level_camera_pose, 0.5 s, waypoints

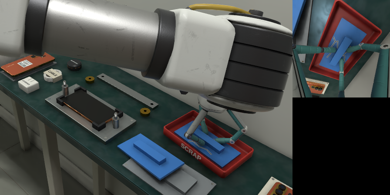R 200 632 668, 4 100 1, 75 -4 66, 35, tips 0 -24 167, 20 13 167, -20 13 167. Base. Camera 623, 3 58 81, 100 -6 0
R550658417504600501575496566035t500500500i500500500m500500500 B500500500

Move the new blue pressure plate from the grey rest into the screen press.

R548649416505600500575496566035t500501500m499499501
